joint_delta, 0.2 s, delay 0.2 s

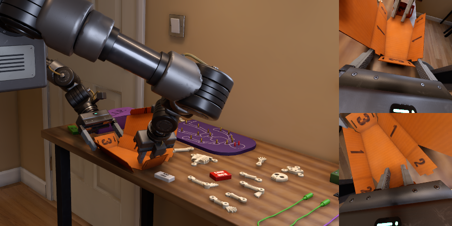R joints 60 34 -93 99 -38 -12 -119, 481 -74 817, 13 59 -80, 98 -20 0, 30. L joints 54 44 -95 97 -20 9 -135, 454 104 818, 7 -82 -57, -100 -9 -1, 109. Torso joints 790. Base. Camera -293 -1142 1328, 60 75 -27, 79 -62 3

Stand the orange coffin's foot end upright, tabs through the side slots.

R494493495487501497495500 L499487502501499486506500 T499 B500500500
